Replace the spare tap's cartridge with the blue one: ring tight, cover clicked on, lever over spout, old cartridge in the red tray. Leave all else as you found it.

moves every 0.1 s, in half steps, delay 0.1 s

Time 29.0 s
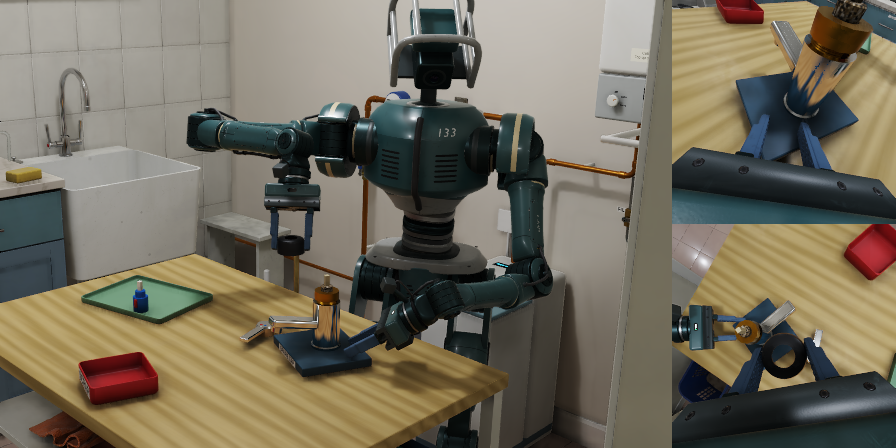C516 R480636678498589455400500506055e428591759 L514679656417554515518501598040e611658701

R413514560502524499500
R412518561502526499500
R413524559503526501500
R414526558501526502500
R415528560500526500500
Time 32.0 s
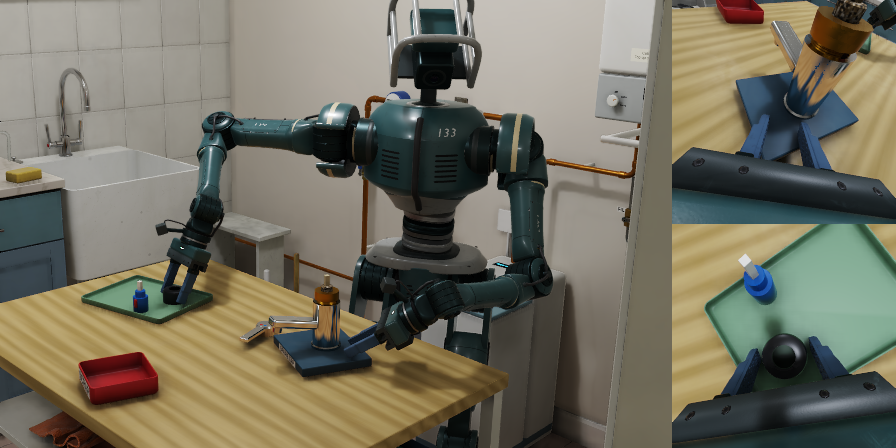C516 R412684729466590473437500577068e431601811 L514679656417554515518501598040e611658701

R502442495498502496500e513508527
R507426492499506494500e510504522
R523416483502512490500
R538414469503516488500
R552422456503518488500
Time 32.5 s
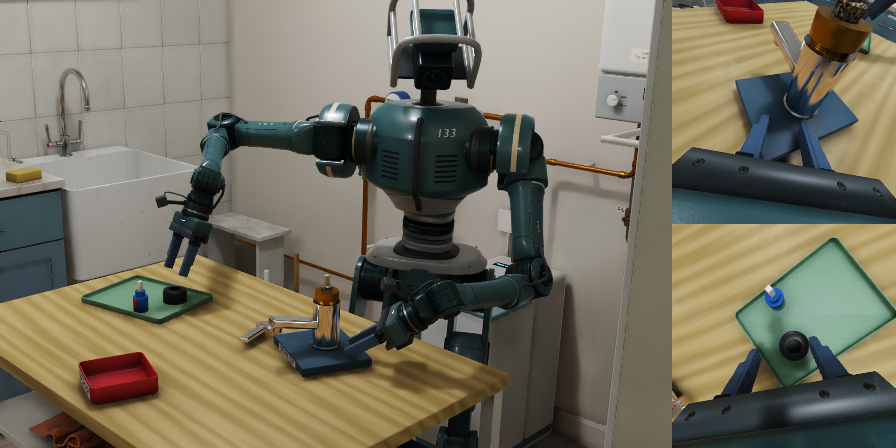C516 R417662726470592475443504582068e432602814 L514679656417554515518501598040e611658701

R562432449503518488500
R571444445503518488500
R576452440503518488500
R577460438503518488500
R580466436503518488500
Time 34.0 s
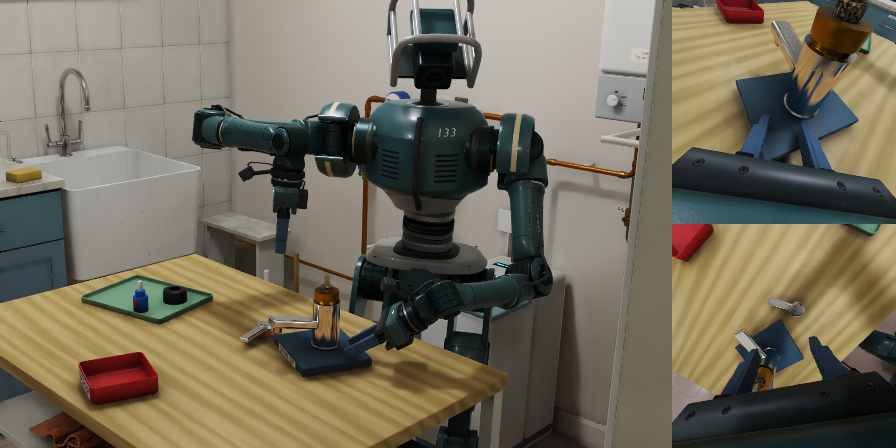C516 R482637679492600494492505600068e436587741 L514679656417554515518501598040e611658701

R586512433505520491500
R580520436505518491500
R562540449506514493500
R541560465504510494500
R517568483501506497500
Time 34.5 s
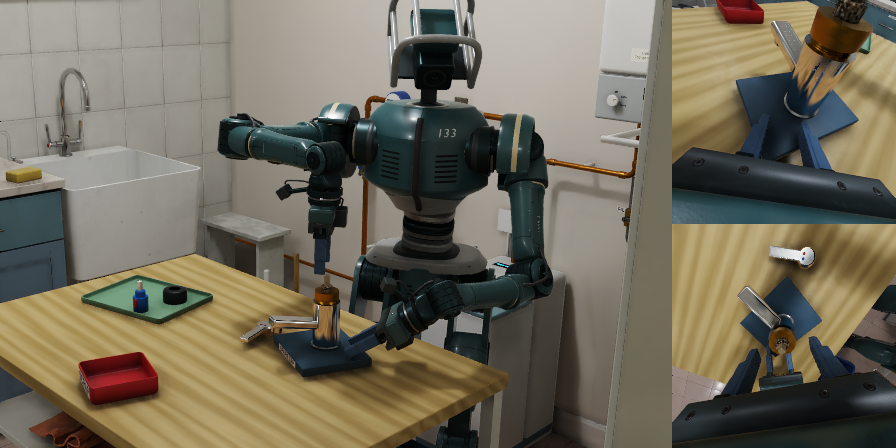C516 R503643664499600500508500600068e453588721 L514679656417554515518501598040e611658701

R503566492
R498550496
R498534496
R498518496
hold
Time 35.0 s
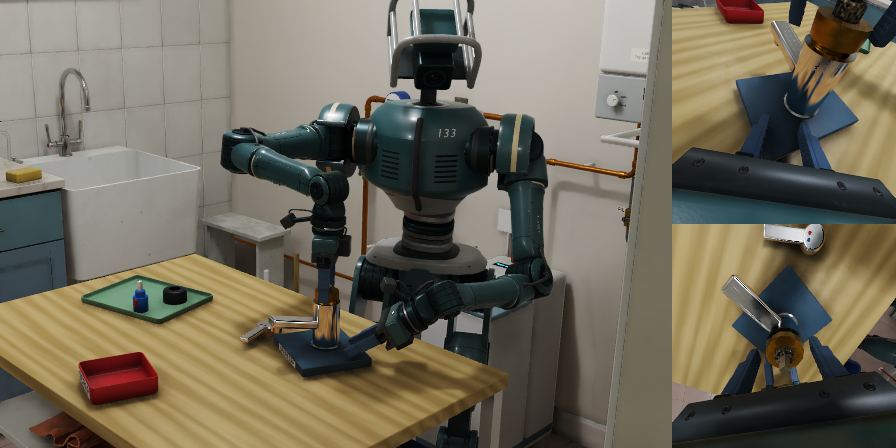C516 R504656662500600500510500599068e455595719 L514679656417554515518501598040e611658701

hold
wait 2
R499500498500500500460
R499500498500500500460
R498502496500500500460
R498504496502500499460
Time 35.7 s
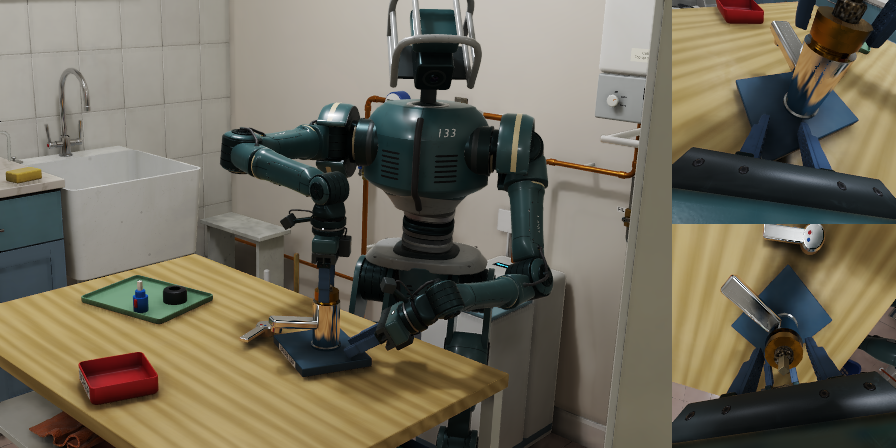C516 R504655663500600500510500599049e454595719 L514679656417554515518501598040e611658701

R498504496502500499460
R498504496502500499490
R498504496502500499490
R498504496502500499490
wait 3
R498504496502494499500
R498502496502460499500
R498502496502420499500
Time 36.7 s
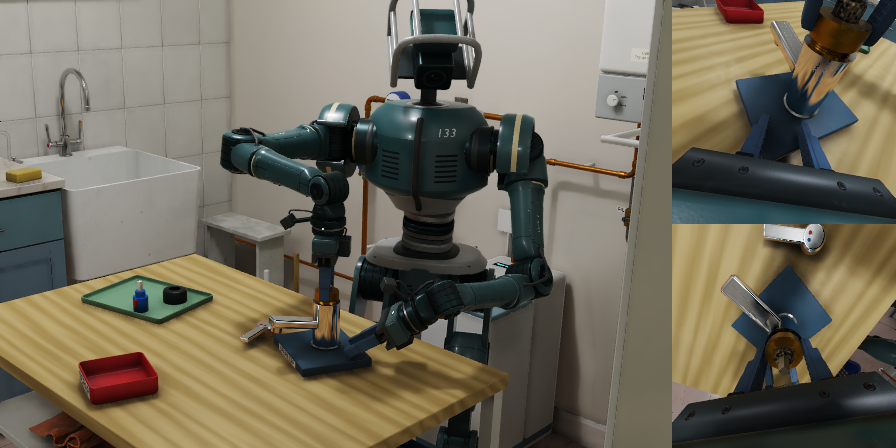C516 R504655663500600500509500600047e454595719 L514679656417554515518501598040e611658701

R498502496502402499500
R498502496502402499500
R498502496502400499500
R499502498502400499500
R497502499503400501500e500498500
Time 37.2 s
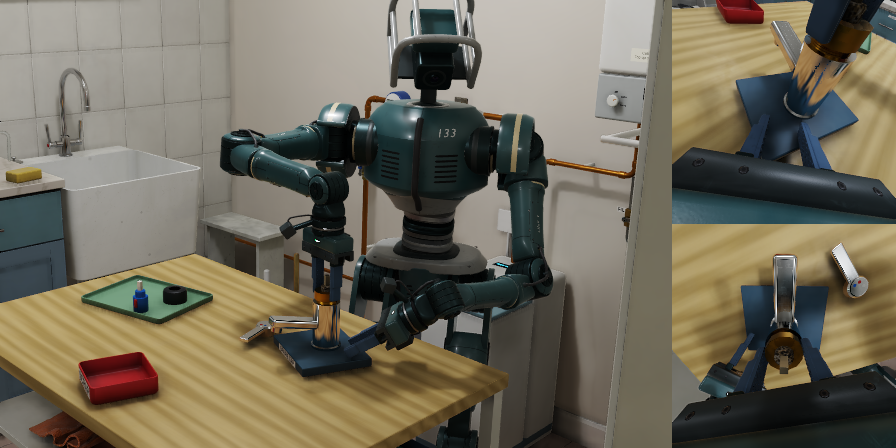C516 R504655663500600499431501573047e454596719 L514679656417554515518501598040e611658701

R497502499503400501500
R497502499503400501500
R497502499503400501500
R497502499503400501500
R497502499504400503500
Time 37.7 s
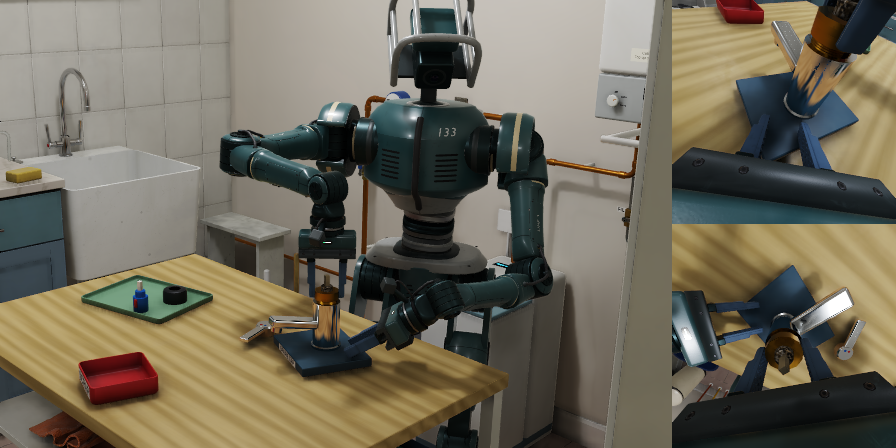C516 R505655662501600499402501479047e454597719 L514679656417554515518501598040e611658701

R496502497504400503500
R496502497501408502500
R496502497501442502500
hold
hold
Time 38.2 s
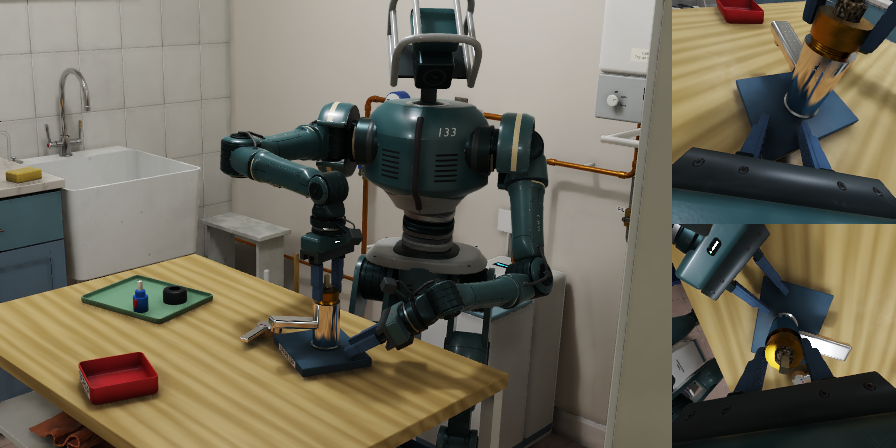C516 R505655663501600500441500419047e454597719 L514679656417554515518501598040e611658702

R496502497501500502500
hold
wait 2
R496502497501494502500
R496502497501458502500e502492499
R496502497501418502500
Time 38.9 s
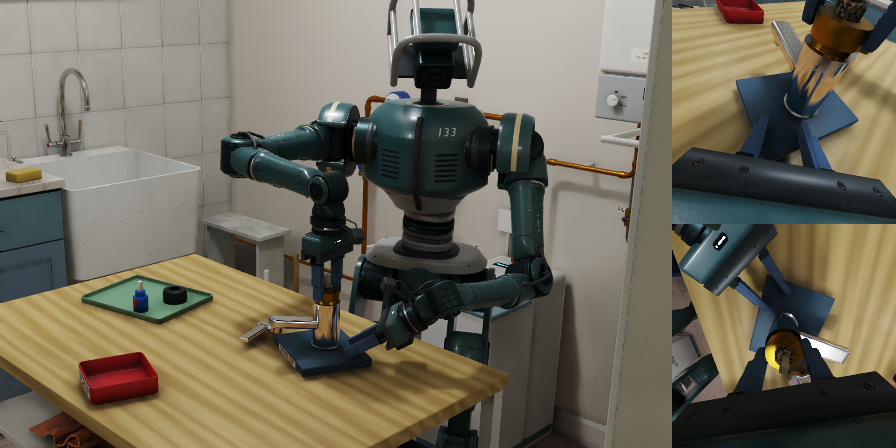C516 R505655663501600500446500416047e454597719 L514679656417554515518501598040e611658702

R496502497501398502500
R496502497501396502500
R496502497501396502500
R496502497501396502500
R496502497501396502500
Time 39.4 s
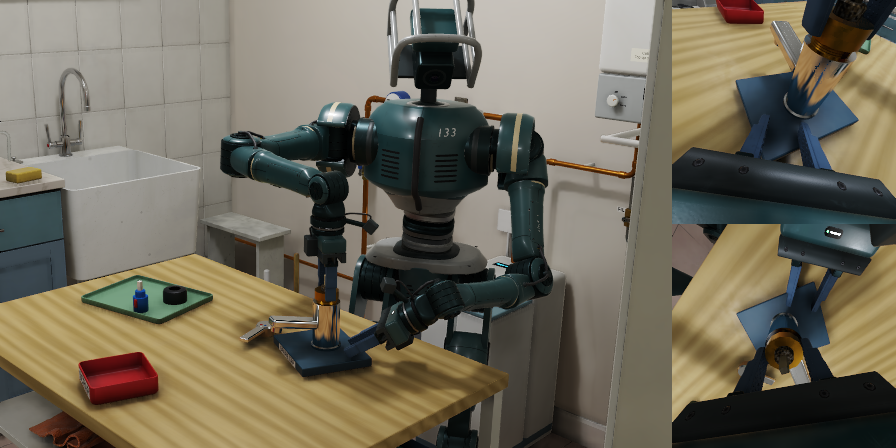C516 R505655663501600500545500411047e454597719 L514679656417554515518501598040e611658701

R496502497501394502500
R496502497501394502500
R496502497501394502500
R496502497501394502500
R496502497501396502500e502492499
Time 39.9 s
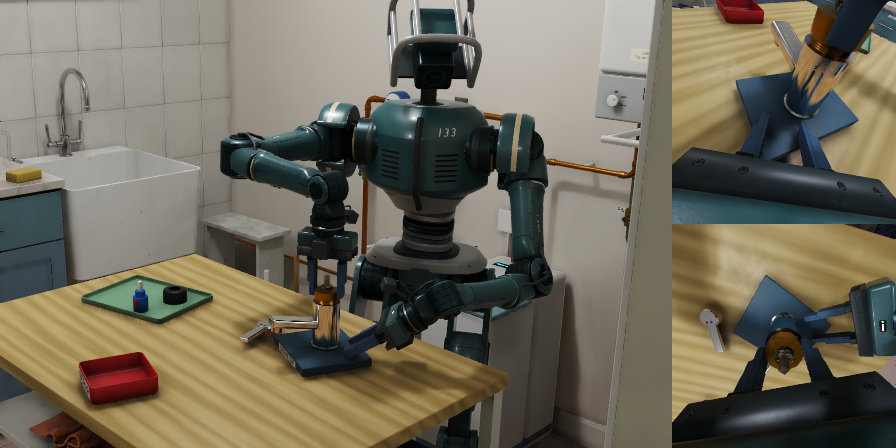C516 R505655663501600500598499479047e454598719 L514679656417554515518501598040e611658701

R498502496501396502500
R498502496501402502500
R498502496501438502500
R498502496501476502500
hold
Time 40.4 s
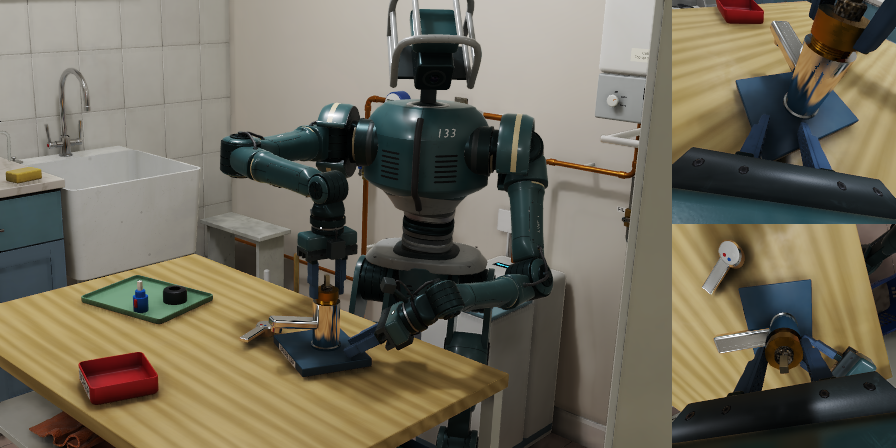C516 R504655663501600500585499552047e454597719 L514679656417554515518501598040e611658701

hold
R498502496500500500510
hold
hold
hold
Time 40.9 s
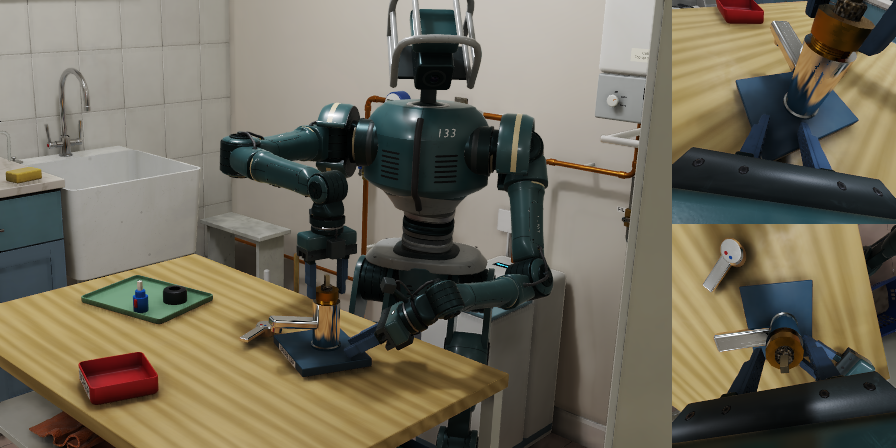C516 R504655663501600500585499553057e454597719 L514679656417554515518501598040e611658701

R499504498501508502500
R499504498501546502500
R498502496500586500500
R498502496500606500500
R498504496500610500500
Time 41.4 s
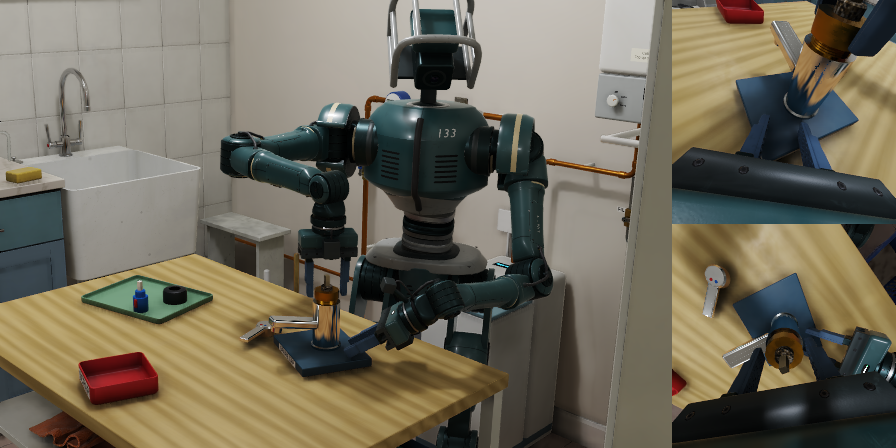C516 R504655663500600500600500503057e454597719 L514679656417554515518501598040e611658701

R500504496500610500500
R500502496500610500500
R500502496500610500500e502490499
R498502496499610498500
R498502496499610498500
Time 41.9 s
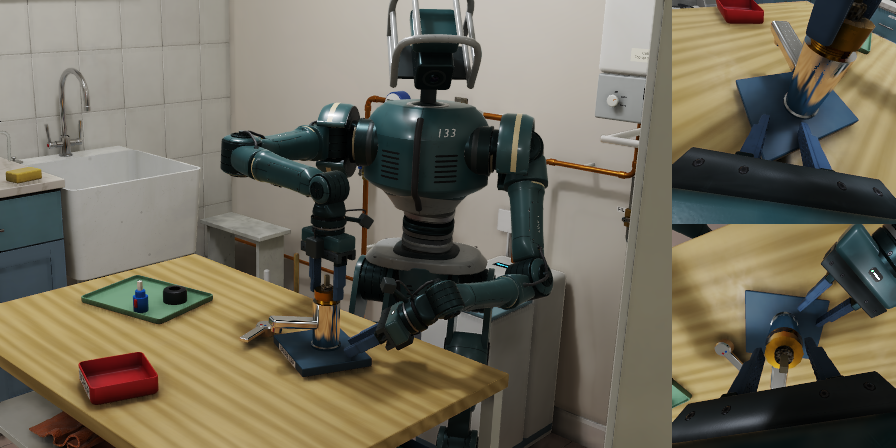C516 R505655663500600500553500415057e454596719 L514679656417554515518501598040e611658701

R498504496500610500500
R500504496500610500500
R498504496500608500500
R498502496500608500500
R498502496500610500500
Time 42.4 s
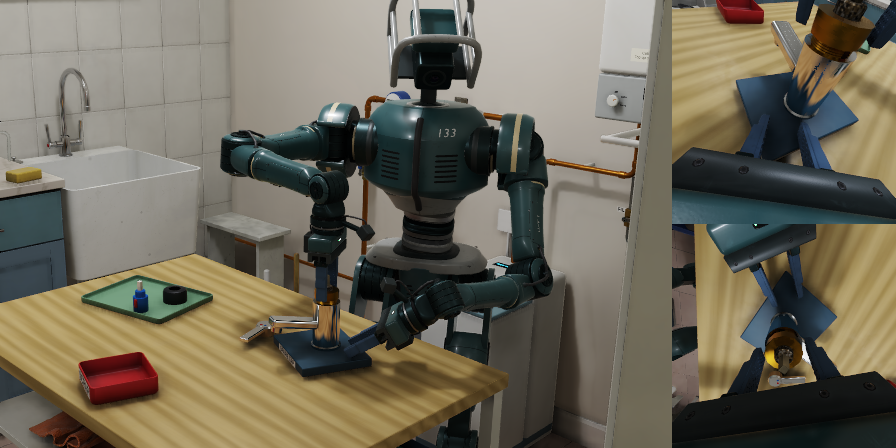C516 R504655663500600500465500406057e454596719 L514679656417554515518501598040e611658701

R498502496500610500500
R498504496500610500500
R498504496500610500500
R498504496500608500500e500494500
R499502498500610500500
